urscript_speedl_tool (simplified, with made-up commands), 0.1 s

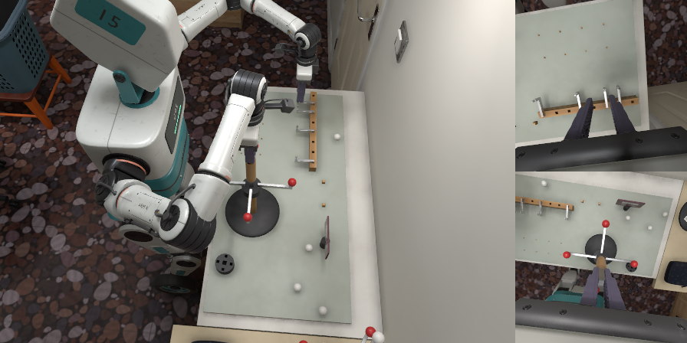R -22 864 543, -1 100 0, -9 0 -100, 11. L 147 1077 934, 0 100 1, 8 -1 100, 36. Base. Camera 1235, 0 87 50, 100 0 0

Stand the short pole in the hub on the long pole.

right: speedl(in_tool([0.005, -0.004, 0.062, 0.00, 0.00, 0.00]), a=5)
right: rq_move(255)
left: speedl(in_tool([0.000, 0.000, 0.000, 0.00, 0.00, 0.00]), a=5)
left: rq_move(184)
set_base([0.000, 0.000, 0.00])
